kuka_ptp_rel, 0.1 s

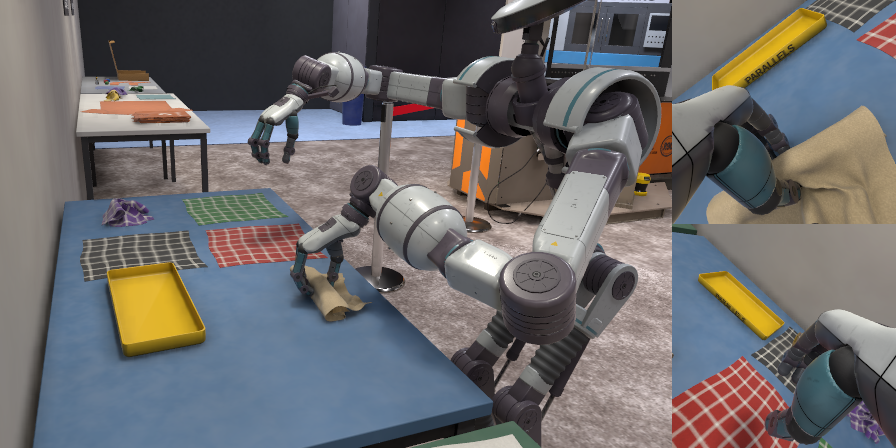R joints 108 84 -75 126 77 -57 26, 625 -352 1095, 9 4 -100, 94 34 10, 49, tips 21 23 154, 30 93 155, 6 93 155. L joints 82 34 -73 123 28 -93 76, 627 -1 881, 0 -1 -100, -100 2 0, 29, tips 22 -30 154, 30 -79 155, 6 -81 155. Torso joints 453. Base. Camera 1045 1103 1433, -36 -87 -33, -93 37 4

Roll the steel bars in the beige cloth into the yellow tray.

R: GRIP(49.4)
L: PTP_REL {A1 0.15, A2 -0.02, A3 0.21, A4 0.16, A5 0.24, A6 -0.27, A7 -0.06}
L: GRIP(14.5)
